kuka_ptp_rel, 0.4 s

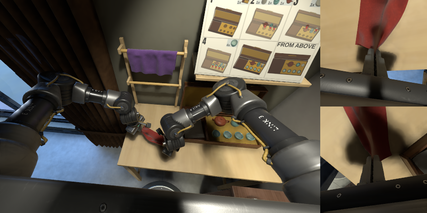R joints 77 -3 -121 109 -68 -34 138, 374 -30 77, 22 3 -97, 88 -43 19, 2. L joints 77 25 -114 104 -56 -26 48, 470 163 78, 16 -8 -98, -88 44 -18, 2. Torso joints 889. Base. Head 5 52. Camera 126 6 758, 62 5 -78, 8 -100 0

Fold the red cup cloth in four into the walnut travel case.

R: PTP_REL {A1 -2.36, A2 -3.20, A3 -2.36, A4 -0.84, A5 -0.19, A6 -2.69, A7 3.26}
R: GRIP(4.0)
L: PTP_REL {A1 -2.54, A2 2.02, A3 -1.03, A4 2.14, A5 2.50, A6 -3.97, A7 -1.31}
L: GRIP(4.3)
SET_torso({t1 -1.4})
